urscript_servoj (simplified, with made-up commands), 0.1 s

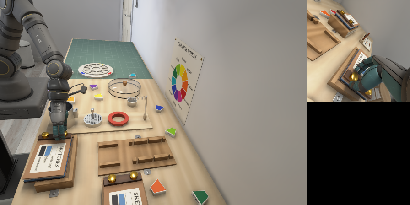R joints 1 19 -48 116 -28 31 75, 314 -352 876, 0 1 -100, -13 -99 -1, 30, tips 13 18 104, 20 61 105, 5 61 105. Torso joints 468. Base. Camera 437 -879 1350, 29 79 -54, 95 -27 13
servoj([0.0114, 0.3392, -0.8413, 2.0202, -0.4886, 0.5445, 1.3017])
rq_move(159)
set_thumb([0.013, 0.018, 0.104])
set_index([0.020, 0.061, 0.105])
set_middle([0.005, 0.061, 0.105])
set_torso([0.468])
set_base([0.000, 0.000, 0.0000])

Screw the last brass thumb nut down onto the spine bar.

servoj([0.3018, 0.1846, -0.6179, 2.1355, -0.3733, 0.2658, 0.6820])
set_middle([0.005, 0.060, 0.105])
set_base([0.000, 0.000, 0.0001])
